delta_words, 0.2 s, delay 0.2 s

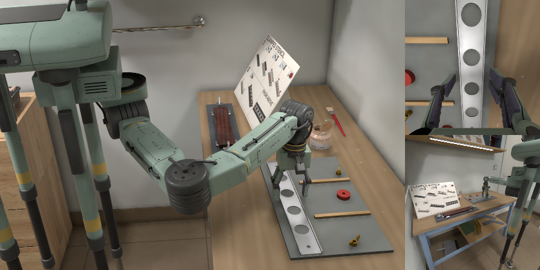R 221 762 1007, 0 100 0, -100 0 -7, 70. Base. Camera 809, -2 49 87, 100 4 0

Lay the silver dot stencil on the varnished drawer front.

R right 2 down 12 away 2 tipaway 0
